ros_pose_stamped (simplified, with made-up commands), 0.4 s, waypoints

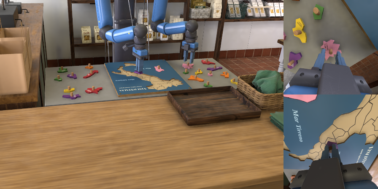R 421 -78 48, 1 0 -100, 99 15 1, 12. L 322 298 30, 1 0 -100, -88 -48 -1, 36. Base. Camera 2019 -691 719, -84 33 -44, 35 94 4
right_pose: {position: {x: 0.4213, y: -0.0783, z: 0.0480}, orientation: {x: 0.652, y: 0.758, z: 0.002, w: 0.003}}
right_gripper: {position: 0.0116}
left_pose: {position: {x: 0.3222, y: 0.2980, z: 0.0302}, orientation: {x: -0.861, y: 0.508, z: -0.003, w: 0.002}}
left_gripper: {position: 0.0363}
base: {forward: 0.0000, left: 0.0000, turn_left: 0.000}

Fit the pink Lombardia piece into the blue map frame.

right_pose: {position: {x: 0.4194, y: -0.0776, z: 0.0224}, orientation: {x: 0.653, y: 0.758, z: 0.001, w: 0.003}}
right_gripper: {position: 0.0005}
left_pose: {position: {x: 0.3216, y: 0.2980, z: 0.0121}, orientation: {x: -0.861, y: 0.508, z: -0.003, w: 0.002}}
left_gripper: {position: 0.0284}
base: {forward: -0.0001, left: -0.0001, turn_left: 0.000}
